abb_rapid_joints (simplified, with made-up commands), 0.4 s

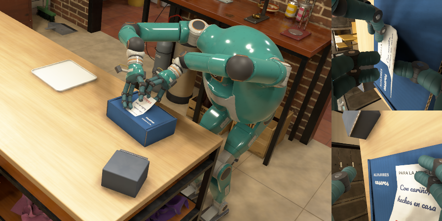R joints 102 58 -53 99 -100 52 -15, 639 0 924, 44 65 -62, 1 -69 -72, 79, tips 0 -49 146, 12 48 146, -12 45 147. L joints 138 40 -97 118 -133 90 -63, 566 -14 908, 84 3 -54, -54 -3 -84, 14, tips 0 15 130, 12 -15 130, -12 -16 130. Torso joints 329. Base. Camera 1459 955 1716, -61 -58 -54, -75 64 15
T_ROB_R: MoveAbsJ [102.3,57.7,-53.5,98.7,-99.9,51.6,-15.0], v10, fine, tool0;
T_ROB_R: g_MoveTo 78.8;
T_ROB_R: Set_thumb [0.0,-49.3,145.6];
T_ROB_R: Set_index [11.5,48.2,146.4];
T_ROB_R: Set_middle [-11.5,45.0,146.7];
T_ROB_L: MoveAbsJ [138.3,39.7,-97.0,117.7,-132.5,89.9,-62.8], v10, fine, tool0;
T_ROB_L: g_MoveTo 13.8;
T_ROB_L: Set_thumb [0.0,15.4,129.9];
T_ROB_L: Set_index [11.5,-15.4,130.4];
T_ROB_L: Set_middle [-11.5,-15.6,130.1];
Set_torso [328.9];
Set_base [0.0,0.0,0.0];

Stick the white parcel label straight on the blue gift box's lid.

T_ROB_R: MoveAbsJ [101.6,57.6,-53.8,98.6,-100.1,51.1,-15.2], v20, fine, tool0;
T_ROB_R: g_MoveTo 91.9;
T_ROB_R: Set_thumb [0.0,-49.3,145.0];
T_ROB_R: Set_index [11.5,48.1,146.0];
T_ROB_R: Set_middle [-11.5,71.1,142.7];
T_ROB_L: MoveAbsJ [138.5,39.4,-96.7,119.6,-132.2,91.5,-61.3], v30, fine, tool0;
T_ROB_L: g_MoveTo 21.2;
T_ROB_L: Set_thumb [0.0,22.4,128.9];
T_ROB_L: Set_index [11.5,-16.0,130.4];
T_ROB_L: Set_middle [-11.5,-16.3,130.2];
